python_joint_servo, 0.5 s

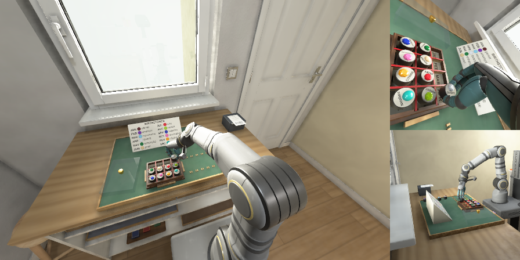R joints 7 -1 12 118 41 39 -68, 450 116 71, 2 2 -100, 70 71 3, 21, tips 12 21 104, 18 56 106, 3 53 105. Torso joints 385. Base. Camera 22 135 569, 75 -22 -63, -28 -96 0
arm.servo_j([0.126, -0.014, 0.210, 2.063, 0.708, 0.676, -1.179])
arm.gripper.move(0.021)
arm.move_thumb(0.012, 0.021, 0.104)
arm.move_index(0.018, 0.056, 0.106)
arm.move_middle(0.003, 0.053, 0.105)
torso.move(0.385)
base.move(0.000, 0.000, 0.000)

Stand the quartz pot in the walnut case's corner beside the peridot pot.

arm.servo_j([0.126, 0.001, 0.209, 2.086, 0.737, 0.647, -1.220])
arm.gripper.move(0.006)
arm.move_thumb(0.014, 0.031, 0.102)
arm.move_index(0.018, 0.048, 0.103)
arm.move_middle(0.003, 0.051, 0.104)
